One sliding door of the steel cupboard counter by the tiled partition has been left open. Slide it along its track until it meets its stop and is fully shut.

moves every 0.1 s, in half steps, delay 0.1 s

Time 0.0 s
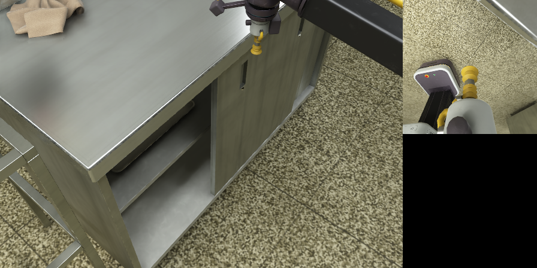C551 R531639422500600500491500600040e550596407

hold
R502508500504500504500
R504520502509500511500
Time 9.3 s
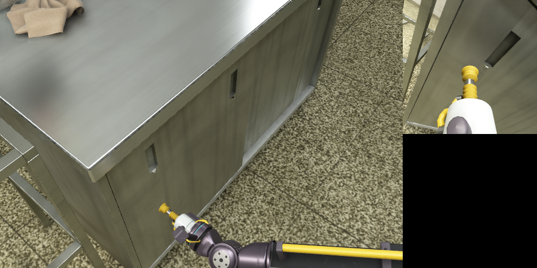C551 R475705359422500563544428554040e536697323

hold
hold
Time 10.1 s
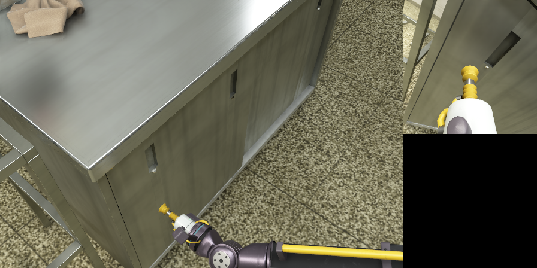C551 R475705359422500563544428554040e536697323

done
